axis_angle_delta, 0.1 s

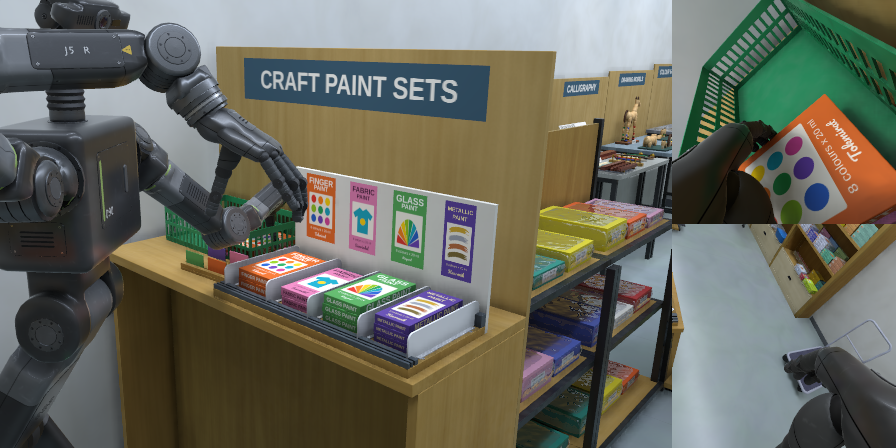R 383 -326 405, 0 0 -100, 100 0 0, 96, tips 15 -12 123, 21 106 124, 4 106 125, -13 107 122, -28 104 102. L 232 709 41, -4 -7 -100, 81 -59 1, 96, tips 15 24 116, 21 -118 117, 4 -119 118, -13 -119 114, -28 -116 93. Base. Camera 515 -1161 613, -3 96 -26, 100 3 2

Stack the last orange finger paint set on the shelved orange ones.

right position: 0.0 0.0 0.0; rotation: 0.32 -0.95 0.02 0.1
left position: 0.0 0.0 -0.3; rotation: 0.07 -1.00 -0.04 0.4; thumb: 0.1 0.0 -0.1; index: 0.0 0.0 0.0; middle: 0.0 0.0 0.0; ring: 0.0 0.0 0.0; little: 0.0 0.0 0.0
base: 0.0 0.0 0.0
